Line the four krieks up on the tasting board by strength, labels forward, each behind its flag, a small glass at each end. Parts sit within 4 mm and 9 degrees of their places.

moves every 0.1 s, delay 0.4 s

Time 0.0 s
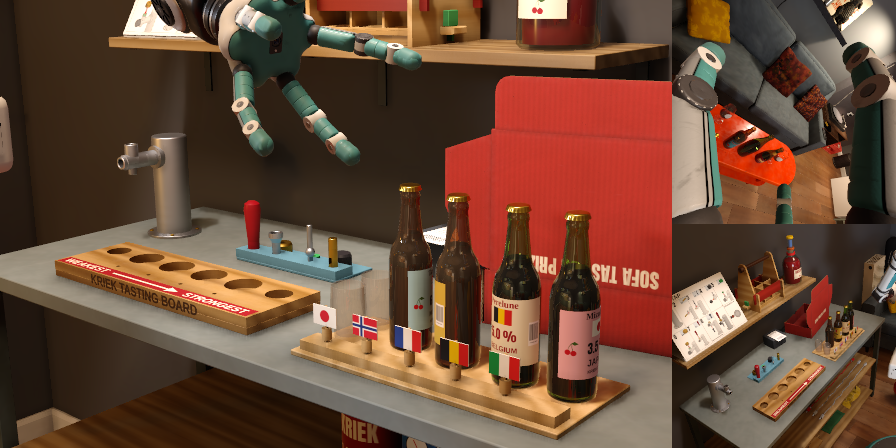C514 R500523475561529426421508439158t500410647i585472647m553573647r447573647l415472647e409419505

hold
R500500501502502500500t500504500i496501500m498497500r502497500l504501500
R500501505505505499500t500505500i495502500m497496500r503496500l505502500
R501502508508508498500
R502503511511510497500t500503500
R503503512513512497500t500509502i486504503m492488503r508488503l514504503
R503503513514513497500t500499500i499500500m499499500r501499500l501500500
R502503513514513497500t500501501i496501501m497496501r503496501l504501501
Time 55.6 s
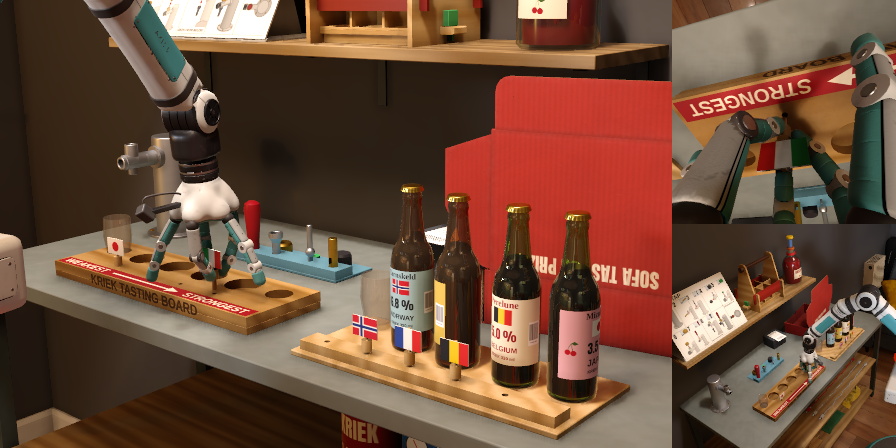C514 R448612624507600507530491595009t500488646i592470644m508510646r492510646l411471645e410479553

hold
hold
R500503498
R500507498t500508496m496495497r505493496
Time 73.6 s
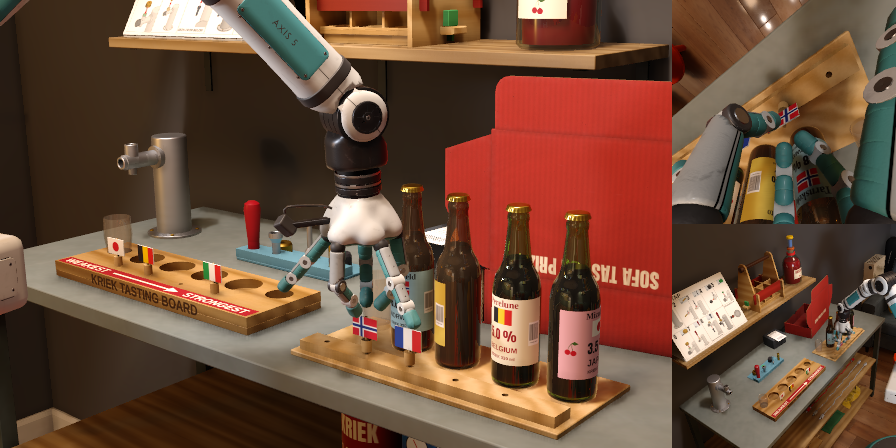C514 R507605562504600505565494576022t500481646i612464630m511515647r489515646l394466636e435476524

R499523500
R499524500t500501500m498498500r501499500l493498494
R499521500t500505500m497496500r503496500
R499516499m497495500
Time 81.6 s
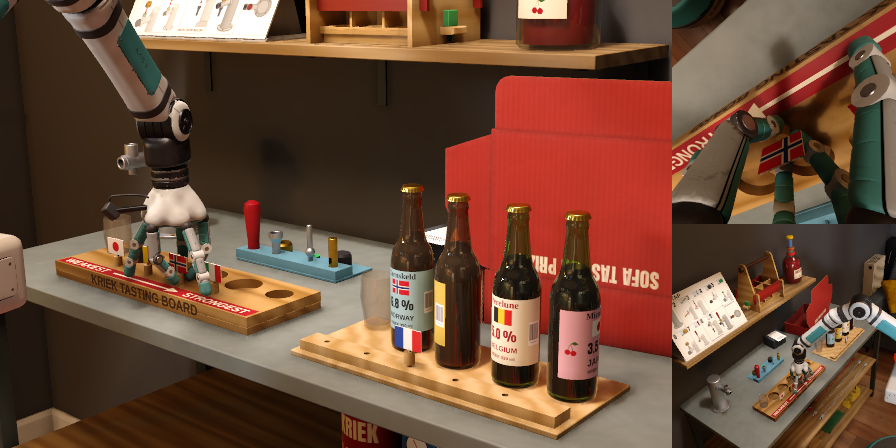C514 R432617638503600503561496579011t500486647i590470645m508510647r492511646l411471645e404487563

Rt500497500r498502500
Ri511497493m502502500l488496494
Ri513496492m501502500l487495492
Ri513496492l487495492
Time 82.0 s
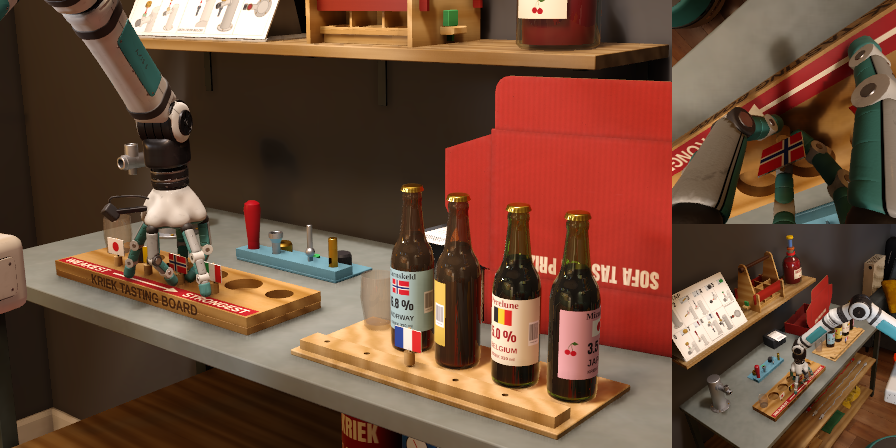C514 R432618638503600503561496579015t500484646i590470645m509512646r491513646l411471645e404487563

Ri513496491l493497494
Ri511497491l487496489
hold
Ri504499496
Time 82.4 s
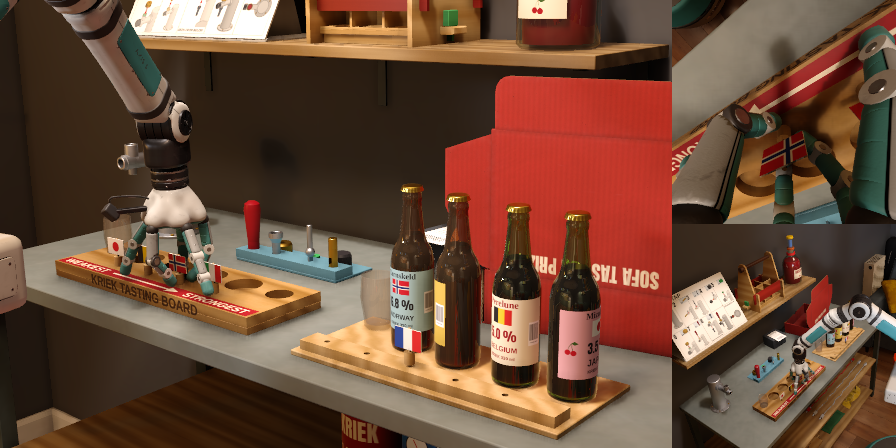C514 R432618638503600503561496579020t500482646i599468640m511514646r489515646l400467640e404487563

Ri502499498
Ri502499498
hold
Ri504499496
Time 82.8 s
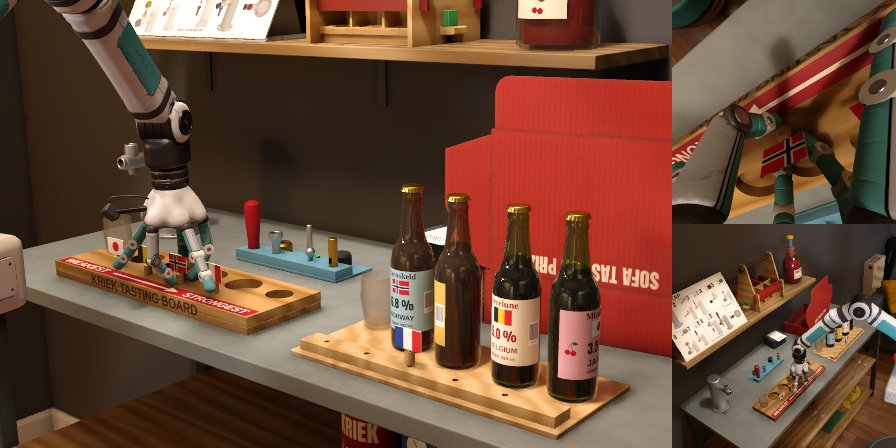C514 R432618638503600503561496579020t500482646i609465633m511515646r489515646l391464633e404487563

Ri504499496
hold
R501496499i502499498
R501487499
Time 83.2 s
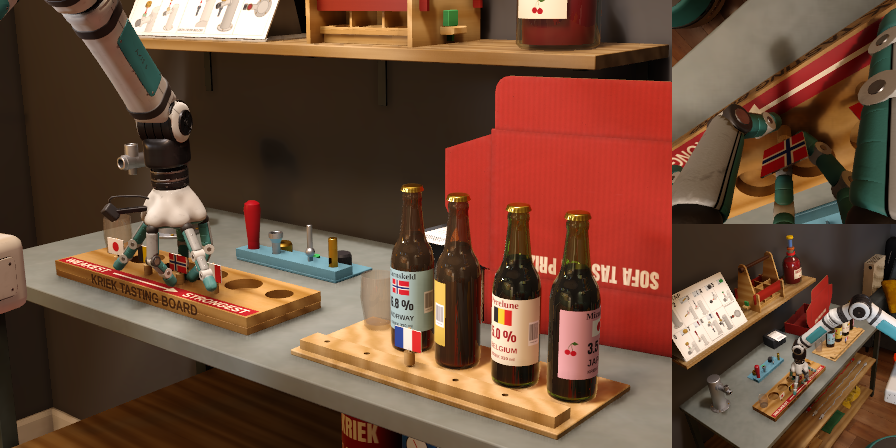C514 R432618638503600503561496579020t500482646i608465633m511515646r489515646l388464630e404487563

R500478499
R500472498
R501472497501501501500i504499496
R503479493502502501500
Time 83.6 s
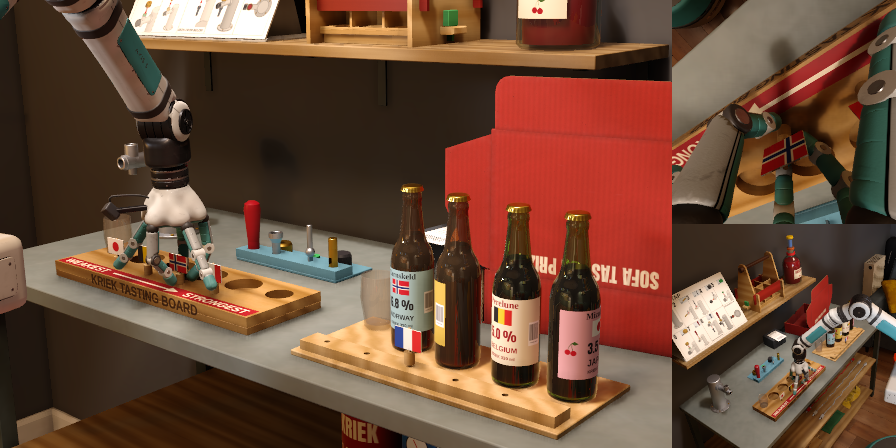C514 R432617638503600503561496579020t500482646i608465633m511515646r489515646l388464630e404487563

R504487488502502500500
R502495485502502500500i502499498
R501500485501502500500
R501501490
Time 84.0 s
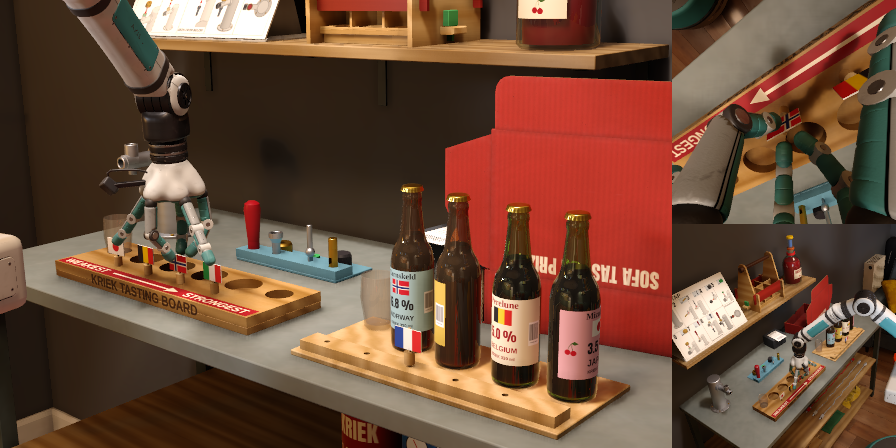C514 R432606637502600504562495578020t500482646i608465633m511515646r489515646l388464630e403482559

hold
hold
hold
Rt500494502i501500499m503505502r496505502l501500500
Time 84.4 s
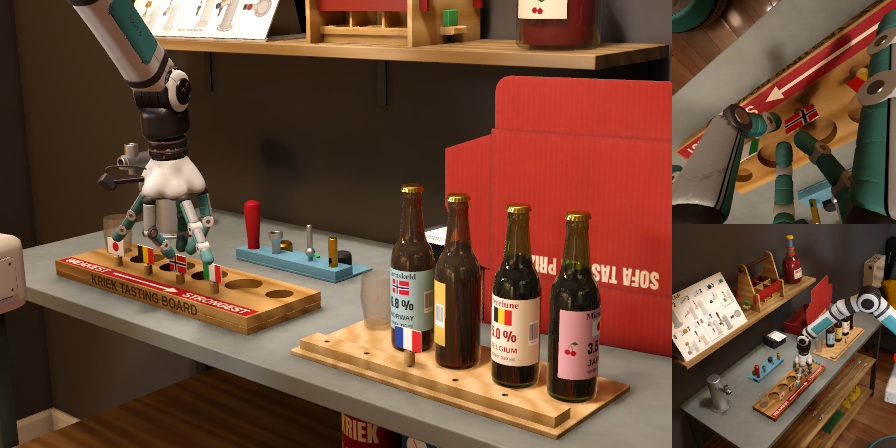C514 R433605632503600506564493576020t500482646i608465634m511515646r489515646l388464630e403477555

Rt500474507i494502504m515521507r485521507l508502506
Rt500452507i485505509m530541506r470541506l517506512
Rt500440500i481506510m537550499r463550499l521507512
Rt500453495i486505507m530541494r470541494l516506508
